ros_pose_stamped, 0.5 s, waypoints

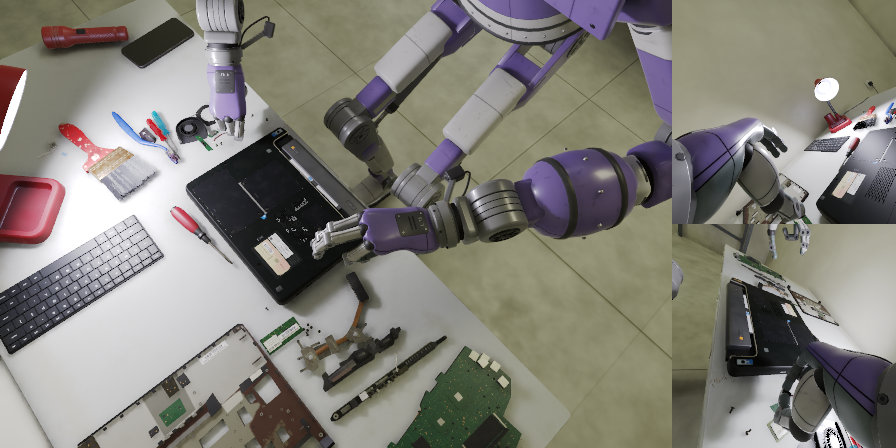R 367 -197 18, -1 0 -100, 62 79 -1, 0, tips 17 36 106, 19 56 108, 7 44 65, -10 42 57. L 427 163 150, 53 -30 -79, -69 39 -61, 71, tips 15 -4 125, 24 -89 126, 7 -90 125, -10 -40 66. Base. Camera 655 340 788, -35 -30 -89, -76 65 8
right_pose: {position: {x: 0.3667, y: -0.1970, z: 0.0176}, orientation: {x: -0.327, y: -0.945, z: 0.001, w: 0.007}}
right_gripper: {position: 0.0000}
right_thumb: {thumb_x: 0.0175, thumb_y: 0.0357, thumb_z: 0.1057}
right_index: {index_x: 0.0186, index_y: 0.0558, index_z: 0.1078}
right_middle: {middle_x: 0.0065, middle_y: 0.0436, middle_z: 0.0647}
right_ring: {ring_x: -0.0098, ring_y: 0.0416, ring_z: 0.0573}
left_pose: {position: {x: 0.4274, y: 0.1625, z: 0.1500}, orientation: {x: -0.478, y: 0.816, z: -0.280, w: 0.163}}
left_gripper: {position: 0.0705}
left_thumb: {thumb_x: 0.0150, thumb_y: -0.0039, thumb_z: 0.1246}
left_index: {index_x: 0.0237, index_y: -0.0892, index_z: 0.1255}
left_middle: {middle_x: 0.0066, middle_y: -0.0895, middle_z: 0.1254}
left_ring: {ring_x: -0.0100, ring_y: -0.0402, ring_z: 0.0660}
base: {forward: 0.0000, left: 0.0000, turn_left: 0.000}

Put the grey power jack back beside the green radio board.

right_pose: {position: {x: 0.3716, y: -0.1818, z: 0.0037}, orientation: {x: -0.567, y: -0.823, z: 0.001, w: 0.001}}
right_thumb: {thumb_x: 0.0178, thumb_y: 0.0395, thumb_z: 0.1039}
right_index: {index_x: 0.0194, index_y: 0.0525, index_z: 0.1062}
right_middle: {middle_x: 0.0065, middle_y: 0.0446, middle_z: 0.0646}
right_ring: {ring_x: -0.0098, ring_y: 0.0426, ring_z: 0.0573}
left_pose: {position: {x: 0.4274, y: 0.1626, z: 0.1498}, orientation: {x: -0.478, y: 0.816, z: -0.280, w: 0.163}}
left_gripper: {position: 0.0704}
left_thumb: {thumb_x: 0.0155, thumb_y: -0.0034, thumb_z: 0.1250}
left_middle: {middle_x: 0.0066, middle_y: -0.0899, middle_z: 0.1253}
left_ring: {ring_x: -0.0100, ring_y: -0.0400, ring_z: 0.0659}
base: {forward: 0.0000, left: 0.0002, turn_left: 0.000}
